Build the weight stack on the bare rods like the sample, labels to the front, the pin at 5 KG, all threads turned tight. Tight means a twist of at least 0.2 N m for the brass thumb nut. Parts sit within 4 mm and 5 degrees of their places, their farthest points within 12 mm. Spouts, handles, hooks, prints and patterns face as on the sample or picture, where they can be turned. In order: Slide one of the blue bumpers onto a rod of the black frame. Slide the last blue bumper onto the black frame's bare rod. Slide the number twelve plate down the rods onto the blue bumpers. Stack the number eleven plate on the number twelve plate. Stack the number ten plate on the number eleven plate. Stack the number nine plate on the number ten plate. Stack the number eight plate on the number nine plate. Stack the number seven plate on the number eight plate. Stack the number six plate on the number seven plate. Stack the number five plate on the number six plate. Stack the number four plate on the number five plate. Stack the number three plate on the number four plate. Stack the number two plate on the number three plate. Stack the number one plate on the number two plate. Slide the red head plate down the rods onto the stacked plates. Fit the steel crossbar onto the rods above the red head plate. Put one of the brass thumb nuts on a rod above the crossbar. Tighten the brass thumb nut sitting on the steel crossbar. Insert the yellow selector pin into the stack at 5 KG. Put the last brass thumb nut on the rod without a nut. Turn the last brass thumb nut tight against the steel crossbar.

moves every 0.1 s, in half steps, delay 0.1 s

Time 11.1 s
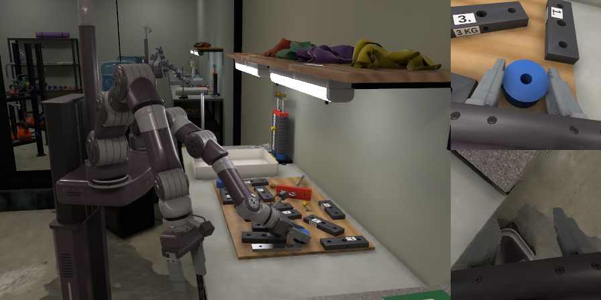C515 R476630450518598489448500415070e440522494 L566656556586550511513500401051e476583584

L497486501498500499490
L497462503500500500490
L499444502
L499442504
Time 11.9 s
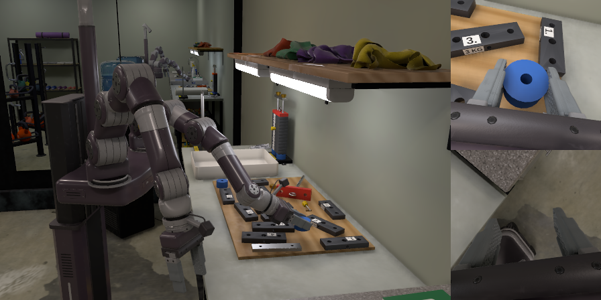C515 R476630450518598489448500415070e440522494 L566645556586550511513500401051e476572585

hold
L493486519500498500500
L486474540500496500500
L481462564500492500500
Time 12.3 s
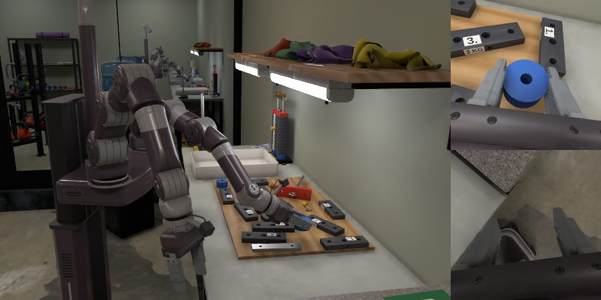C515 R476630450518598489448500415070e440521494 L565643558586550512514500401051e476568586

L476452583501488498500
L470442598501486498500
L467436605502484501500
L466436607502484501500
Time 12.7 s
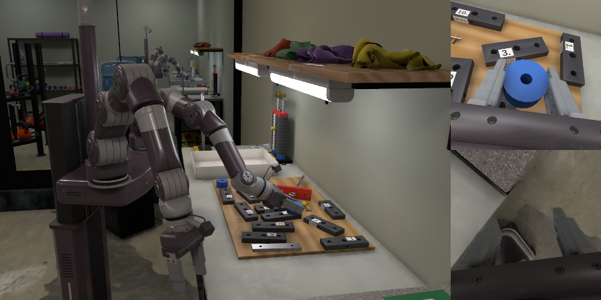C515 R476630450518598490448500415070e440522494 L560633575585549518521499402051e473551594

L466436607500484500500
L466436607500484500500
L465436604500486500500
L465440598502486501500
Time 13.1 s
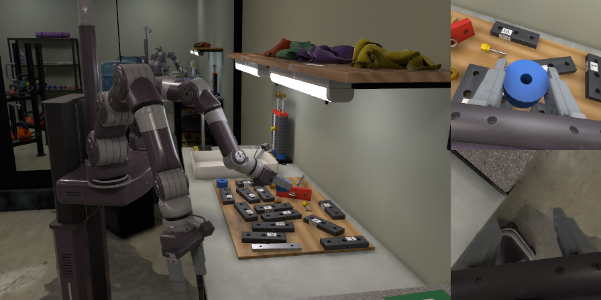C515 R476630450518598490448500415070e440522494 L552620597583550526531499405051e468535605

L469448589500488500500
L475460568500490500500
L484472545
L492486525
